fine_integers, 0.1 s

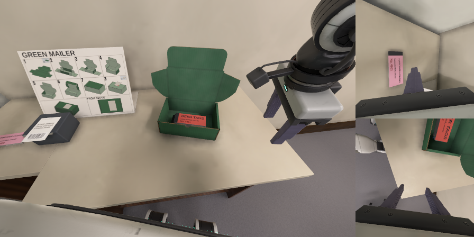R 395 -226 173, 17 -26 -95, 98 0 17, 74. L 338 776 93, 50 31 -81, 70 40 59, 0. Base. Camera 147 12 439, 66 10 -74, 15 -99 0
39549,-22556,17301,20283,19755,-888,7382,33778,77580,9315,13631,23686,7855,0,0,0,0

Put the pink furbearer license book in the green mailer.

39601,-22557,17293,20286,19761,-887,7382,32639,76729,9167,15752,24660,4772,4000,1,3,1
